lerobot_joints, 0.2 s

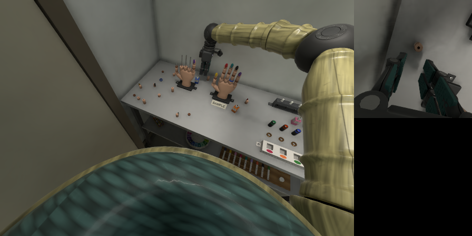R joints 104 0 61 62 -62 -72 -38, 878 166 828, 0 0 -100, -100 -4 0, 36. Torso joints 530. Camera 115 29 1367, 51 23 -83, 41 -91 0
{"j1.pos": 104.2, "j2.pos": -0.1, "j3.pos": 60.7, "j4.pos": 61.7, "j5.pos": -62.3, "j6.pos": -72.4, "j7.pos": -38.5, "grip.pos": 32, "t1.pos": 530.5}

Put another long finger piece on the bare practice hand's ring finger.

{"j1.pos": 104.0, "j2.pos": 0.7, "j3.pos": 60.2, "j4.pos": 62.7, "j5.pos": -62.5, "j6.pos": -71.6, "j7.pos": -38.5, "grip.pos": 32, "t1.pos": 530.5}
